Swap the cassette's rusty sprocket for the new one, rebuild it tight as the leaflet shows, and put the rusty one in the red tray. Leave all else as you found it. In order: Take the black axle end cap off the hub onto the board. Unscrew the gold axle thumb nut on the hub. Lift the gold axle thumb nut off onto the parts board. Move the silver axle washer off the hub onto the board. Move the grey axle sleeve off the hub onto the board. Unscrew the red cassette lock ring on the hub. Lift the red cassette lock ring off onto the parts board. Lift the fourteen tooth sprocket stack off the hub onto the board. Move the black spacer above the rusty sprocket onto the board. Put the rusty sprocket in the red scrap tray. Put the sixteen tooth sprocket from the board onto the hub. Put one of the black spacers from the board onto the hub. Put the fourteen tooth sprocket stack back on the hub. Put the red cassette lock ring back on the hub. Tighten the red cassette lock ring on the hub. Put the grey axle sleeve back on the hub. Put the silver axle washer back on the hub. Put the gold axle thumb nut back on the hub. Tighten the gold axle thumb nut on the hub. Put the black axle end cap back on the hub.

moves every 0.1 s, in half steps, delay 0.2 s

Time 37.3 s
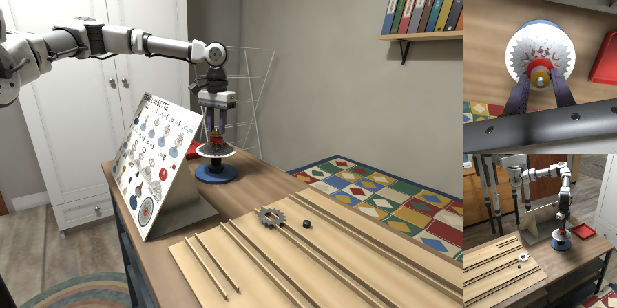C522 R489549435501600500422501562033e400482435

R500500500500604500500
R500500500500606500500
R500502500500606500500
R500500500500604500500
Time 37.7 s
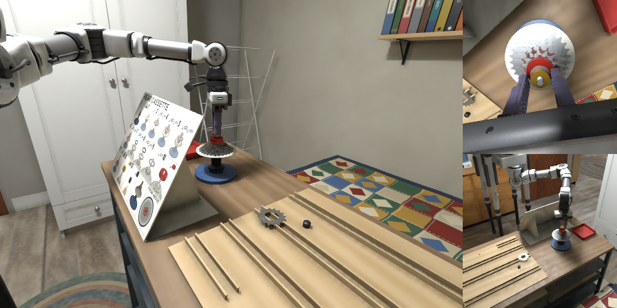C522 R490549435500600500488500599033e399485436

R502500501500604500500
R502500501500606500500e501518503
R500500500500606500500
R498500499500604500500
